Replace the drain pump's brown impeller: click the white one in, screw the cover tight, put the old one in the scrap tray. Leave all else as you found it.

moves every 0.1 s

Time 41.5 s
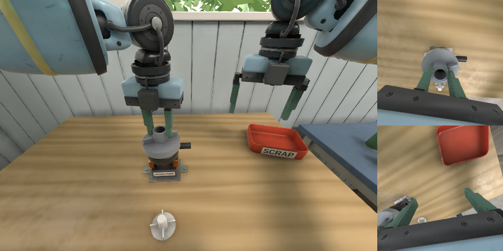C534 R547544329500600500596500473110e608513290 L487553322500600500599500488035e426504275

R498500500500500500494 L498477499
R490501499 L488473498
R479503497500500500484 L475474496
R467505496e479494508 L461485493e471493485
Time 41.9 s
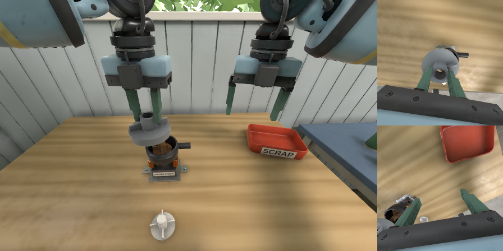C534 R541545328500600500596500473093e605512291 L480542321500600500599500488035e423500271

R458506495500500500489e472492510 L452497491e461499483
R453506494e466494512 L448503491e457504482
R452507494500500500489e464496512 L448504492e459506482
R453507494e463496510 L448503492e462507480
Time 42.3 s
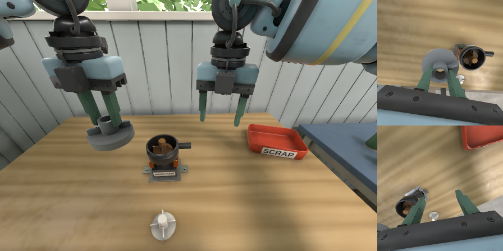C534 R521548326500600500596500473071e592510296 L458543317500600500599500488035e406501264

R453507494500500501488e462497508 L449503491e464508479
R452507494 L450503491e467510479
R453507495500500500490 L454502492e471510480
R455507495 L463502493e479507484
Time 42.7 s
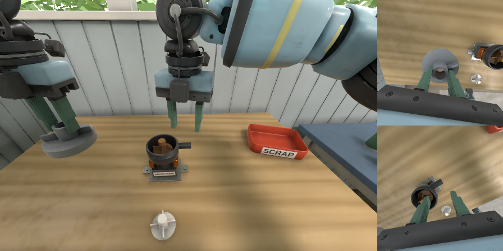C534 R500551324500600500596499473049e574509299 L437544313500600500599500488035e391505255

R459506495500500500495 L474501496
R468505496 L487501498
R477503497
R489502499
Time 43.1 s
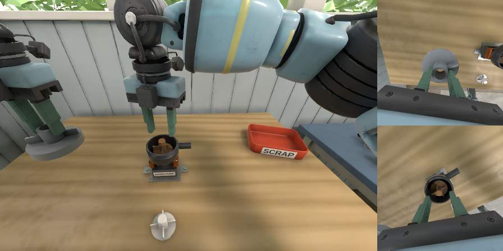C534 R487552322501600500596499473043e560509299 L432545313500600500599500488035e387506251

R497500499
R500500500
hold
R500502500500500500494
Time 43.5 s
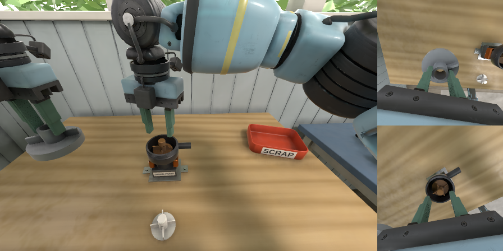C534 R487552322500600500596500473043e559510299 L432545313499600500599501488035e387506251

R501509501
R501518501500500501491
R501521501
R500519501
